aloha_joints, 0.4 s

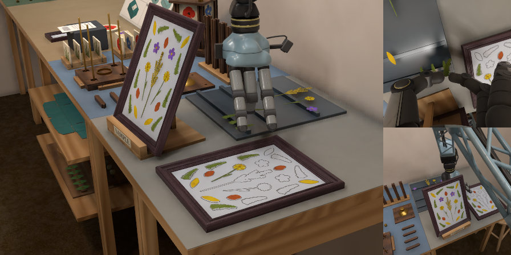R joints -19 52 -25 99 26 37 86, 740 -12 60, -3 -8 -100, -26 -96 8, 7, tips 0 -18 157, 30 116 164, 0 13 160, -30 119 161. Torso joints 619. Camera 252 -1013 560, 30 85 -44, 93 -36 -4
[-0.332, 0.910, -0.438, 1.724, 0.450, 0.638, 1.504, 0.05, 0.000, -0.018, 0.157, 0.030, 0.116, 0.164, 0.000, 0.013, 0.160, -0.030, 0.119, 0.161, 0.619]

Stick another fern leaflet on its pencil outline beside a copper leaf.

[-0.205, 0.951, -0.495, 1.689, 0.602, 0.687, 1.708, 0.04, 0.000, -0.017, 0.157, 0.030, 0.121, 0.160, 0.000, 0.012, 0.159, -0.030, 0.119, 0.162, 0.619]
